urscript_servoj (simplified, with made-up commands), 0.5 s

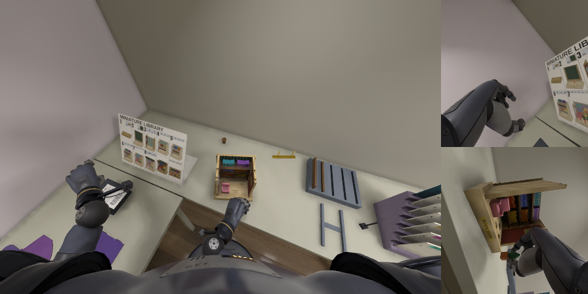R joints -22 0 -49 99 -92 -84 49, 312 -109 69, 27 -75 -61, 92 2 39, 5, tips 15 33 124, 15 62 126, 7 44 66, -10 41 60, -21 40 54. L joints -34 24 16 129 -42 -46 70, 399 478 220, 54 45 -71, -54 -45 -71, 28, tips 14 -18 124, 15 -76 126, 6 -44 74, -10 -40 66, -21 -39 60. Torso joints 799. Base. Head 0 52. Camera 124 1 723, 61 0 -79, 0 -100 0
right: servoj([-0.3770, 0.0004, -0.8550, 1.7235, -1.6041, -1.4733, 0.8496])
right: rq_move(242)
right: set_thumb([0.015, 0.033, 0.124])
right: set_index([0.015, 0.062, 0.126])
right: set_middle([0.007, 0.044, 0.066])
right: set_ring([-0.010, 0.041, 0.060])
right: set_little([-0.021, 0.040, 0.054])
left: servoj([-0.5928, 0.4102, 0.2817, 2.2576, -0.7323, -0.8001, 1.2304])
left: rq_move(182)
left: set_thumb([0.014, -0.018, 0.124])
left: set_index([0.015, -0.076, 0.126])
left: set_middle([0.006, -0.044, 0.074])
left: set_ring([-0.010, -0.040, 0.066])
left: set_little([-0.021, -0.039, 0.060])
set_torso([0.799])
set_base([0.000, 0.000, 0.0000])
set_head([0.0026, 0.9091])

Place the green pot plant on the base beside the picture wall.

right: servoj([-0.0860, -0.0758, -0.9123, 1.5355, -1.4776, -1.7335, 0.8515])
right: rq_move(255)
right: set_thumb([0.016, 0.040, 0.123])
right: set_index([0.016, 0.056, 0.124])
right: set_ring([-0.010, 0.041, 0.059])
left: servoj([-0.5945, 0.4099, 0.2826, 2.2593, -0.7324, -0.7998, 1.2307])
left: set_middle([0.006, -0.044, 0.073])
set_base([0.000, 0.000, 0.0001])
